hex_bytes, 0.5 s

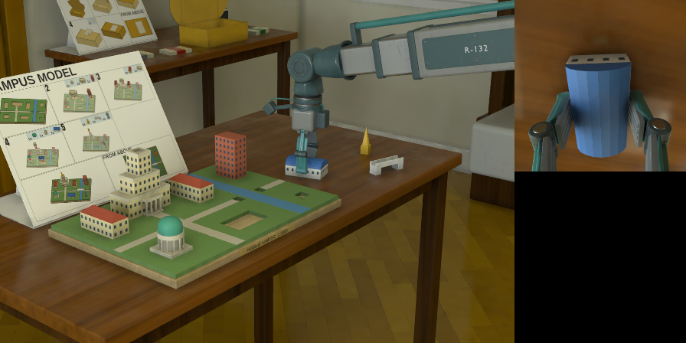R 110 621 1822, 0 100 0, 40 0 92, 49. Base. Camera 646, 0 33 94, 100 0 0

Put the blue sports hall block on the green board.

7FB6966548008006B7988800800800
